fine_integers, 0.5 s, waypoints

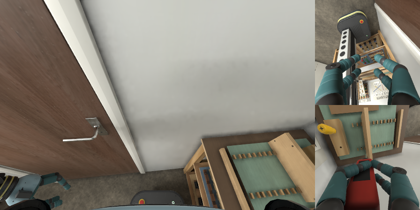R 315 -681 326, 8 22 -97, 2 97 22, 0, tips 19 1 121, 19 13 127, -19 21 129, -19 -30 131. L 160 340 142, -3 -59 -81, 94 -28 17, 29, tips 19 22 131, 19 -23 131, -19 -23 131, -19 23 131. Base. Head 0 52. Camera 128 -4 688, 62 0 -79, 0 -100 0
31472,-68077,32648,515,30465,3399,0,1950,50,12052,1857,1344,12730,-1857,2089,12914,-1857,-2991,13107,16007,34008,14196,21213,14958,-5183,2893,1896,2234,13098,1857,-2279,13058,-1857,-2276,13051,-1857,2297,13060,0,0,0,4,9061

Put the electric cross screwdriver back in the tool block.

31383,-67944,32869,516,30453,3390,0,1792,977,11414,1857,-2761,9239,-1857,-2794,8913,-1857,2920,8608,15918,34170,14164,21217,14956,-5182,2923,1898,2210,13032,1857,-2350,13057,-1857,-2297,13052,-1857,2268,13061,3771,-3042,524,-22,9069
